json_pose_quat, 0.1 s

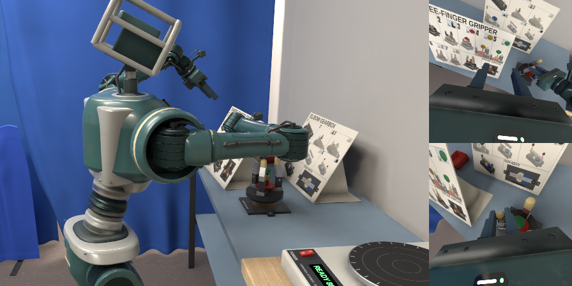R 518 70 179, 70 31 -64, 41 -91 0, 19. L 441 279 366, 70 -13 -70, -17 -99 1, 50. Base. Camera -377 -1155 580, 49 84 -23, 87 -50 3
{"right": {"position": [0.518, 0.070, 0.179], "rotation": [0.087, -0.885, -0.191, -0.415], "gripper": 0.019}, "left": {"position": [0.441, 0.279, 0.366], "rotation": [0.038, 0.919, -0.074, 0.384], "gripper": 0.050}, "base": [0.000, 0.000, 0.000]}

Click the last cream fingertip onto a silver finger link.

{"right": {"position": [0.518, 0.070, 0.171], "rotation": [0.086, -0.888, -0.192, -0.409], "gripper": 0.000}, "left": {"position": [0.442, 0.279, 0.366], "rotation": [0.038, 0.920, -0.074, 0.384]}}
